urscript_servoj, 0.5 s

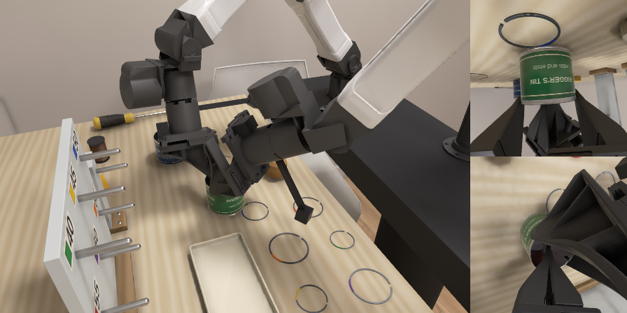R joints 21 41 80 49 66 26, 434 -68 60, 0 43 -90, 5 90 43, 0. L joints 44 27 121 -26 89 0, 423 -55 58, 61 -60 -52, 71 71 0, 68. Camera 528 440 458, -20 -80 -57, -96 27 -4
servoj([0.3593, 0.7099, 1.4029, 0.8594, 1.1565, 0.4499]) # right
rq_move(255) # right
servoj([0.7718, 0.4676, 2.1044, -0.4596, 1.5620, -0.0076]) # left
rq_move(23) # left

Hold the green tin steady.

servoj([0.3687, 0.7023, 1.4370, 0.8225, 1.1554, 0.4667]) # right
rq_move(29) # left
